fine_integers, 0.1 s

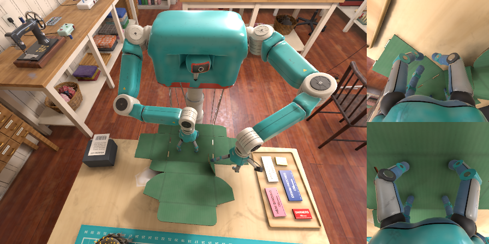R 370 -23 915, 0 0 -100, 71 71 0, 97, tips 0 -54 123, 58 0 123, 0 57 123, -57 0 123. L 479 191 947, 0 -4 -100, 100 0 0, 26, tips 0 20 123, 20 0 123, 0 -20 123, -99 0 106. Base. Camera 788 0 1683, -58 -6 -81, -7 100 -2
36974,-2301,91493,12050,28984,-4,9721,0,-5366,12347,5766,0,12316,0,5695,12332,-5687,0,12341,47858,19106,94735,22070,21995,-381,2638,0,1989,12306,2016,0,12322,0,-1990,12333,-9928,0,10552,0,0,0

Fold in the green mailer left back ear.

36948,-2610,92218,12048,28991,-124,4038,0,-2632,11943,1343,0,11423,0,1342,11436,-1329,0,11445,46522,23484,95227,22078,22006,-398,2607,0,2023,12308,2002,0,12322,0,-1961,12322,-9919,0,10507,-13,0,0
